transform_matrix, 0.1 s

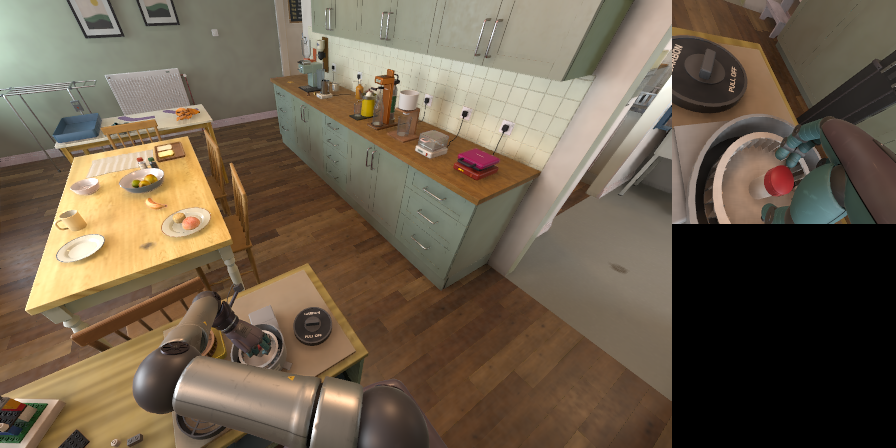R 499 139 880, 0 0 -100, -76 -65 0, 47, tips 14 16 125, 24 78 125, 7 78 125, -10 41 64, -22 40 57. Base. Camera 17 114 1764, 66 -38 -65, -49 -87 0
matrix: 0.654 -0.757 0.004 0.499 -0.757 -0.654 0.002 0.139 0.001 -0.004 -1.000 0.880; gripper: 0.047; thumb: 0.014 0.016 0.125; index: 0.024 0.078 0.125; middle: 0.007 0.078 0.125; ring: -0.010 0.041 0.064; little: -0.022 0.040 0.057
base: 0.000 0.000 0.000

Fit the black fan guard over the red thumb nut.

matrix: 0.657 -0.754 0.003 0.498 -0.754 -0.657 0.001 0.140 0.001 -0.004 -1.000 0.889; gripper: 0.048; little: -0.022 0.040 0.058
